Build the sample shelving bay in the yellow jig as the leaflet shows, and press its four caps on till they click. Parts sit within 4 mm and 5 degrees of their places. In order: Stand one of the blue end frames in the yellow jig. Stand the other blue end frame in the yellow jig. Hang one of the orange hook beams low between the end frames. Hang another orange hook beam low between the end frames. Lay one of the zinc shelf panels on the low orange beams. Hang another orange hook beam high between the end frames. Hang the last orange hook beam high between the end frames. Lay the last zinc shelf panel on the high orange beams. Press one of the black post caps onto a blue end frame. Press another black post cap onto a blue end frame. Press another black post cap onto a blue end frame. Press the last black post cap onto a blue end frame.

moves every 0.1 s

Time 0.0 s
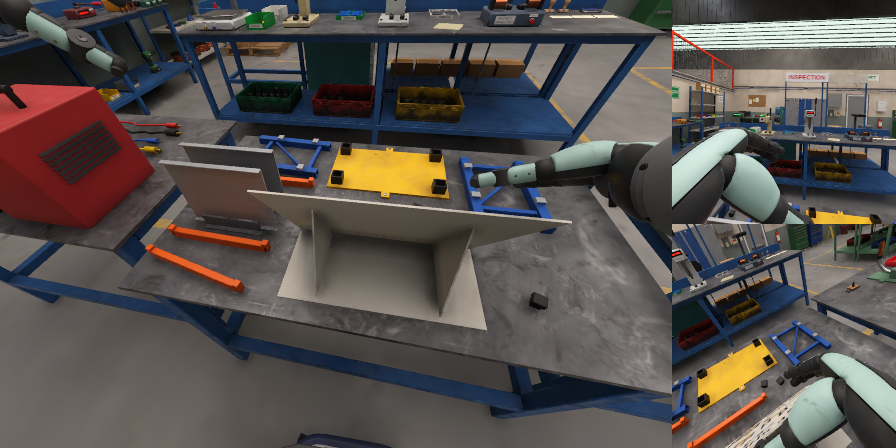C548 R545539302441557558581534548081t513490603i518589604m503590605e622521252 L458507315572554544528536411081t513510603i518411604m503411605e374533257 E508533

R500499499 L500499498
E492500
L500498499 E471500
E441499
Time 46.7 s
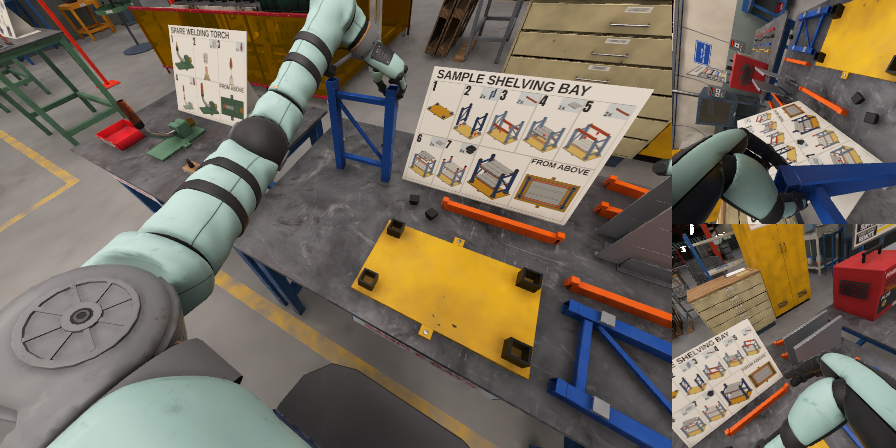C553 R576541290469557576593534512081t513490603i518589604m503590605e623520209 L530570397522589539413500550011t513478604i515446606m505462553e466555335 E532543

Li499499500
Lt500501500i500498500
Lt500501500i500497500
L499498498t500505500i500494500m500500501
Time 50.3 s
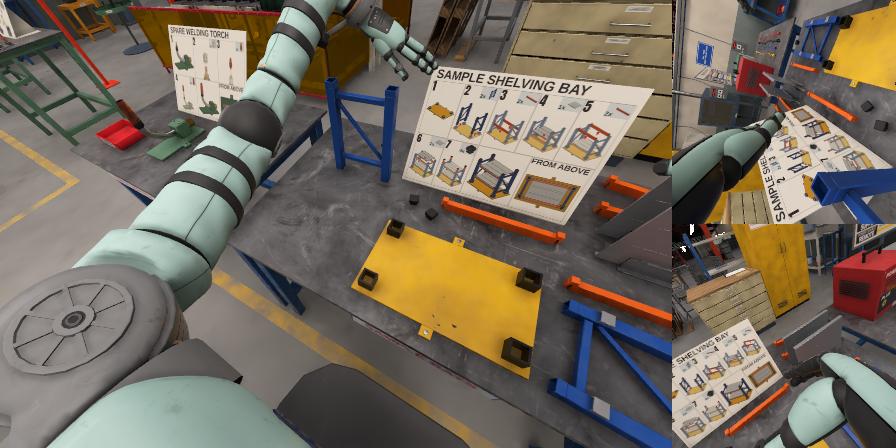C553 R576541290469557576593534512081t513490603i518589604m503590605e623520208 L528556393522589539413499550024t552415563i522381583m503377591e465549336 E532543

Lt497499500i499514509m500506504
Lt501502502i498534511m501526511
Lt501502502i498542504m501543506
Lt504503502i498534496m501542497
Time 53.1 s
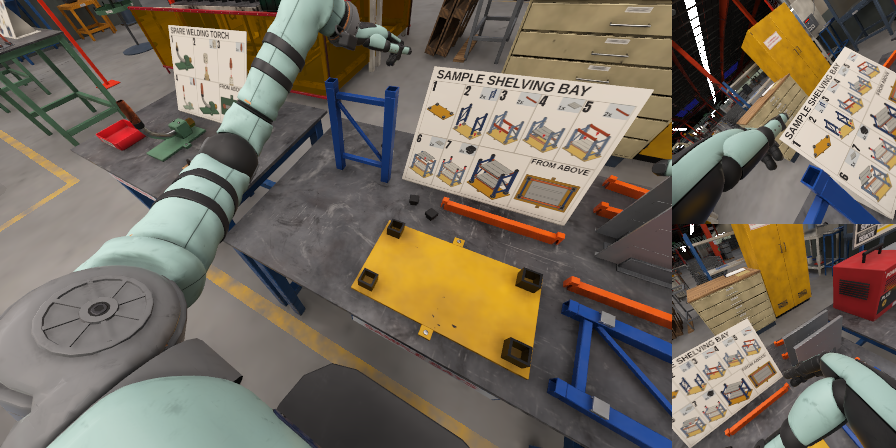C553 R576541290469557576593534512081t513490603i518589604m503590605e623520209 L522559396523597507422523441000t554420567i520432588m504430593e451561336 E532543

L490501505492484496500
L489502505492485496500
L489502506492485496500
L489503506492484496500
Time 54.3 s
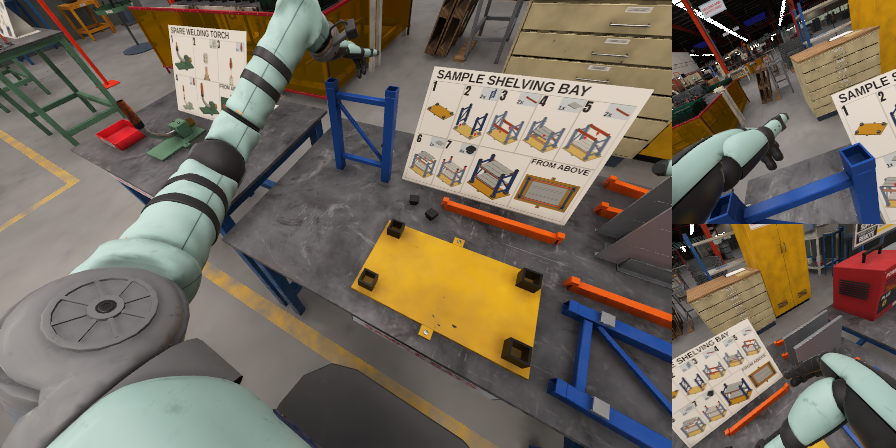C553 R576541290469557576593534512081t513490603i518589604m503590605e623520208 L512566403538592494471506404000t554420567i520432588m504430593e445563335 E532543

hold
hold
hold
L500502499
L500508499
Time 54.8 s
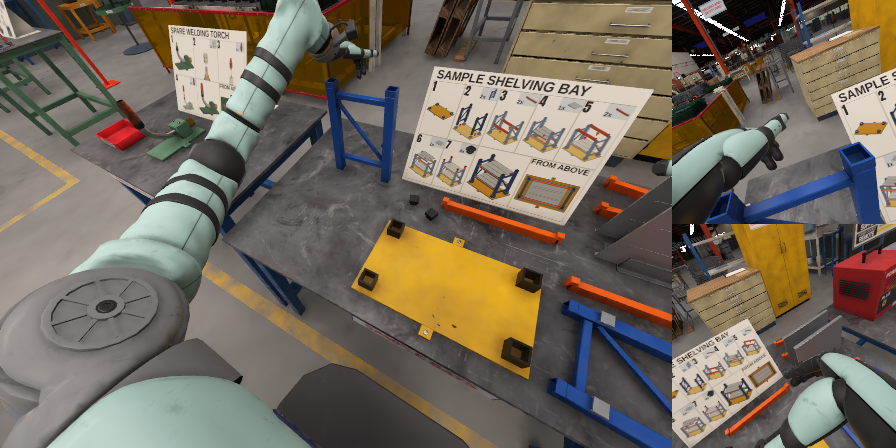C553 R576541290469557576593534512081t513490603i518589604m503590605e623520209 L512567403538592494471506404000t554420567i520432588m504430593e445563335 E532543

L500515499
L500520500500499500500
L501522501
L501523500
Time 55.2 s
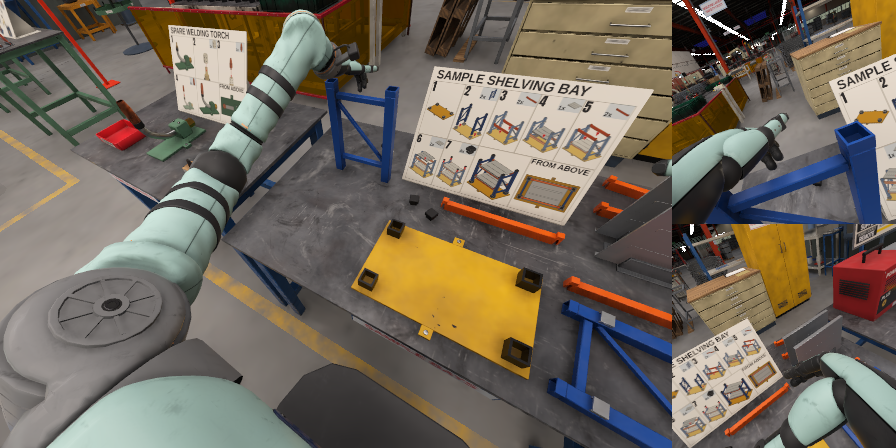C553 R576541290469557576593534512081t513490603i518589604m503590605e623520209 L512576404538592494472506404000t554420567i520432588m504430593e444568333 E532543

L500521499
L499519498
L499514497
L499508497
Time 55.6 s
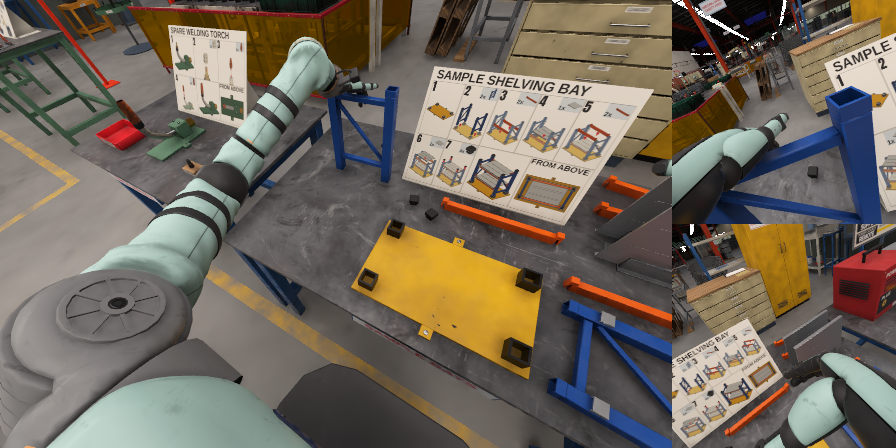C553 R576541290469557576593534512081t513490603i518589604m503590605e623520208 L512584403538592495472506404000t554420567i520432588m504430593e443573332 E532543

L499503498
hold
hold
Li499507497m500507497
Li499511494m500512493
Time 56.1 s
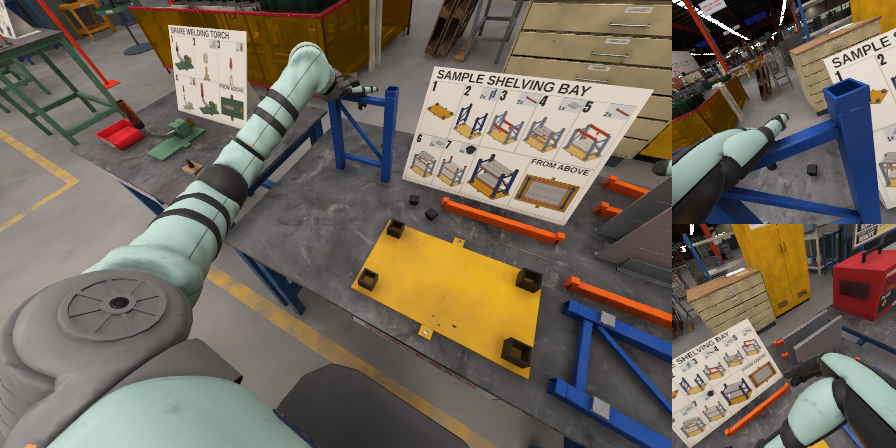C553 R576541290469557576593534512081t513490603i518589604m503590605e623520209 L512586403538592494472506404000t554420567i519434587m504431592e442573331 E532543

Li499511494m500512493
Li500509493m500510492
Li500508492m500509491
Li500507492m500508491
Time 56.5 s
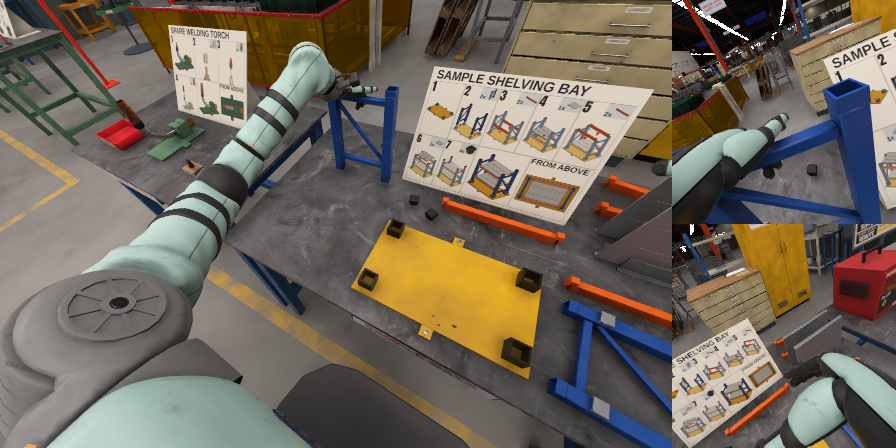C553 R576541290469557576593534512081t513490603i518589604m503590605e623520209 L512586403538592494472506404000t554420567i519448578m504446582e442573331 E532543

Li500506492m500507491
Li500505491m500506490
Li500499501m500506490
Lm500505490
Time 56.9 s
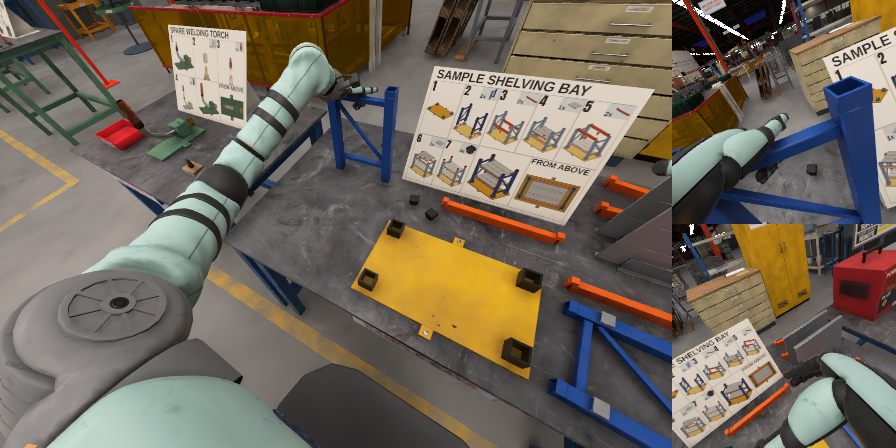C553 R576541290469557576593534512081t513490603i518589604m503590605e623520208 L512586403538592494472505404000t554420567i519453571m504455569e442574331 E532543

Lm500505490
Li500501499m500500499
Lt499500500i500502497m500500499
Li500502496m500500497
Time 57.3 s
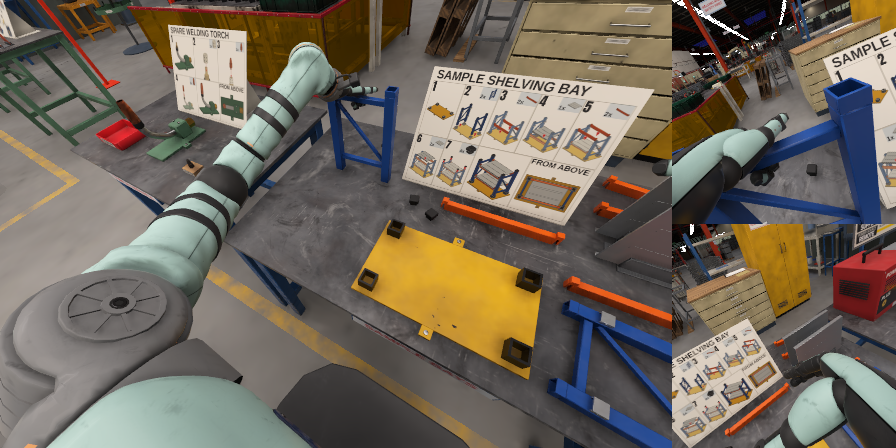C553 R576541290469557576593534512081t513490603i518589604m503590605e623520208 L512586403538592494472506404000t554419567i519452573m504458564e442573331 E532543

Lt498499500i500503495
Lt496498499i500503494m500500495
Li500503494m500500495
Lt497499499m500500494
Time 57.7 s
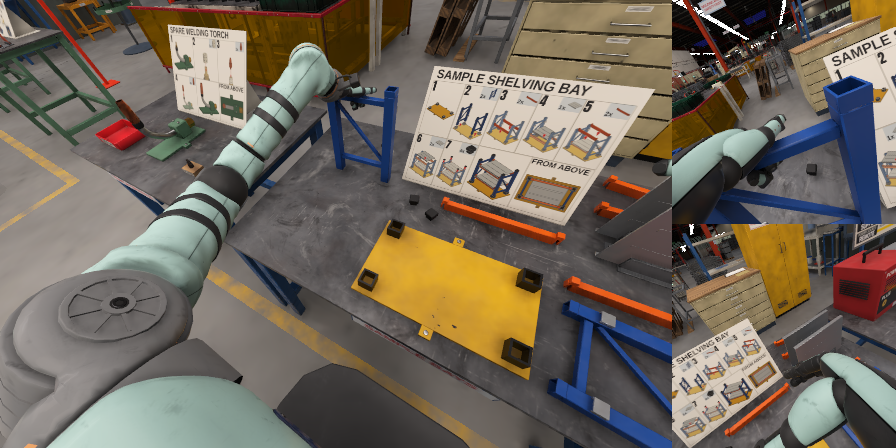C553 R576541290469557576593534512081t513490603i518589604m503590605e623520208 L512586403538592494472505404000t551418566i519454569m504460560e442574331 E532543

Lt496499499i500502495
Lt496499499
Li500502495m500499497
Li500502494m500499496
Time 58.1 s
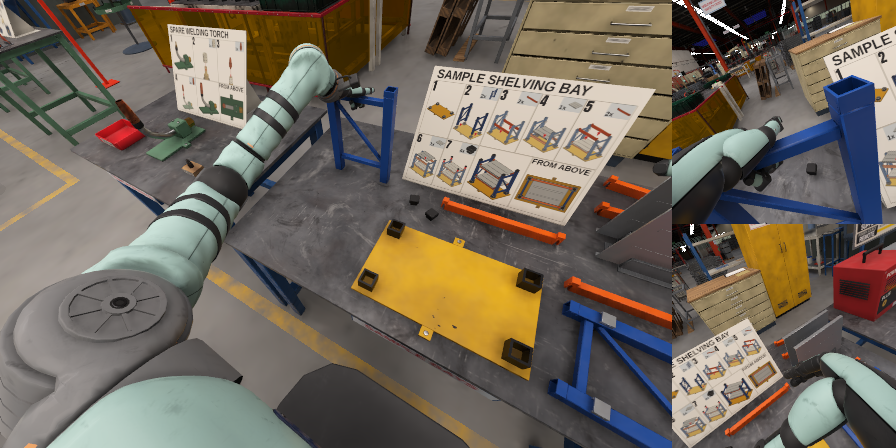C553 R576541290469557576593534512081t513490603i518589604m503590605e623520208 L512587403538592494472505404000t546417565i519456567m504461555e442574331 E532543

Lm500499496
Li500502494m500499496
Li500502494m500498495
Li500502494m500498495
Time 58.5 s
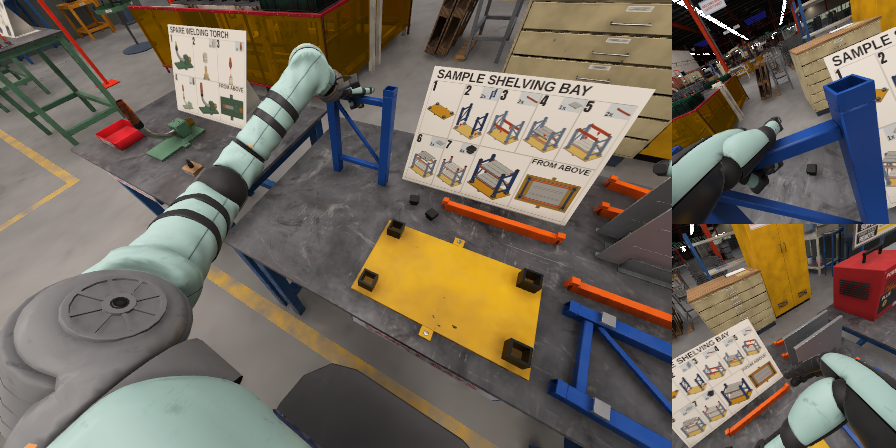C553 R576541290469557576593534512081t513490603i518589604m503590605e623520208 L512586403538592494472506404000t546416565i519459565m504461551e442574331 E532543

Li500502494m500498495
Li500501494m500498495
Li500501494
Li501501494m500497496
